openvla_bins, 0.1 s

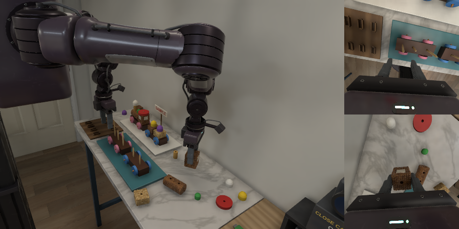R 75 155 844, -4 90 44, -36 40 -84, 46. L -289 39 1014, -4 90 43, 66 35 -67, 50. Base. Camera 604, 4 -90 -43

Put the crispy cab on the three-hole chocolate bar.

113 118 132 128 135 131 103 128 118 133 129 115 122 137 128 128 128
